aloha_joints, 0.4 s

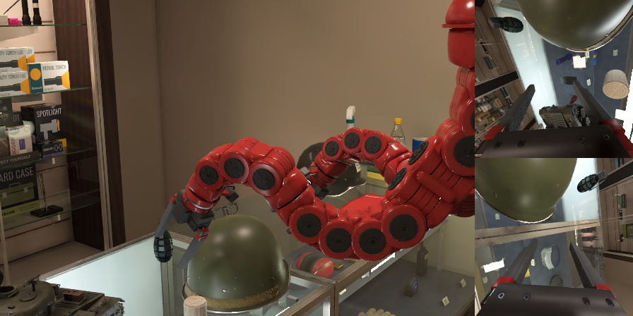R joints -2 7 -28 28 -41 -30 87, 646 12 1078, 56 25 -79, 83 -23 52, 67. L joints 29 12 3 26 21 -37 66, 666 394 1118, 57 2 -82, -82 11 -56, 80. Torso joints 878. Camera -172 1182 1577, 62 -75 -23, -77 -63 -2
[0.504, 0.213, 0.045, 0.462, 0.368, -0.637, 1.156, 1.00, -0.042, 0.116, -0.490, 0.491, -0.710, -0.531, 1.515, 0.83, 0.878]

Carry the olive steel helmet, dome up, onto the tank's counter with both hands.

[0.521, 0.240, 0.044, 0.447, 0.375, -0.645, 1.146, 1.00, -0.023, 0.142, -0.484, 0.491, -0.714, -0.560, 1.522, 1.00, 0.877]
